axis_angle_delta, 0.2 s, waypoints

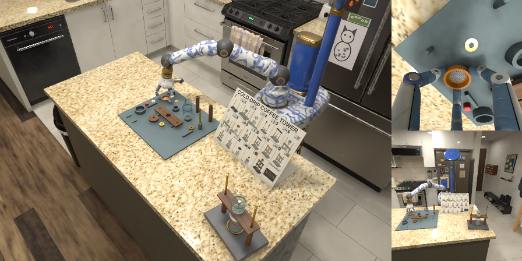R 480 -482 30, 7 -8 -99, 88 48 3, 51, tips 0 -32 147, 30 18 147, -30 17 147. Base. Camera 1341 776 1163, -48 -55 -68, -75 66 0

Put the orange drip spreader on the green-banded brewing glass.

position: 0.0 0.0 0.2; gripper: 3.5; thumb: 0.0 0.7 -0.2; index: -0.9 -0.6 -0.3; middle: 0.9 -0.5 -0.3
